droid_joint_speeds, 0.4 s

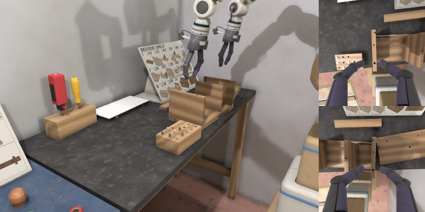R joints 117 5 -126 80 -58 21 -104, 493 -141 214, 18 0 -98, 0 -100 0, 36, tips 0 -27 146, 0 26 146. L joints 118 5 -128 82 -56 22 -103, 491 145 214, 18 0 -98, 0 -100 0, 35, tips 0 26 146, 0 -26 147. Torso joints 529. Base. Camera 25 926 430, 58 -73 -36, -78 -62 0

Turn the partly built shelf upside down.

[-0.08, 0.04, 0.19, -0.05, -0.19, -0.09, -0.10, 0.71, 0.000, 0.000, 0.000, 0.000, 0.000, 0.000, -0.09, 0.06, 0.21, -0.05, -0.23, -0.10, -0.12, 0.72, 0.000, 0.000, 0.000, 0.000, 0.000, 0.000, -0.048, 0.000, 0.000, 0.000]
